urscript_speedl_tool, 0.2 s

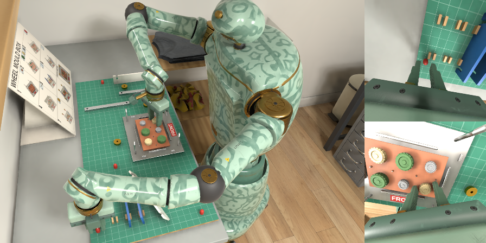R -53 830 840, 0 100 -1, -67 1 74, 36. L -189 826 397, 0 100 0, 96 0 29, 23. Base. Camera 867, 4 70 71, 100 -6 0

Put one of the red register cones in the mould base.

speedl(in_tool([0.000, 0.000, 0.000, 0.00, 0.00, 0.00]), a=5) # right
rq_move(172) # right
speedl(in_tool([0.000, -0.003, 0.057, 0.00, 0.00, 0.00]), a=5) # left
rq_move(202) # left
set_base([0.000, 0.000, 0.00])
